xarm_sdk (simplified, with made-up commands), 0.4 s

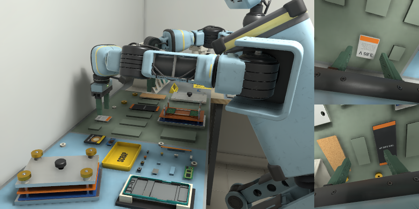R 599 -158 856, 0 0 -100, -30 95 0, 76. L 674 117 812, -1 0 -100, -29 96 0, 64. Base. Camera -13 914 1221, 44 -83 -35, -87 -48 3
right.set_servo_cartesian([599.1, -158.1, 855.8, 179.9, 0.0, -162.7])
right.set_gripper_position(591)
left.set_servo_cartesian([673.9, 117.2, 811.6, -179.9, -0.4, -163.0])
left.set_gripper_position(491)
base.move(0.0, 0.0, 0.0)

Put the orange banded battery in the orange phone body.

right.set_servo_cartesian([598.8, -157.7, 856.1, 180.1, 0.2, -162.8])
left.set_servo_cartesian([674.1, 119.7, 787.4, -179.9, -0.4, -163.0])
base.move(-0.1, 0.0, 0.0)
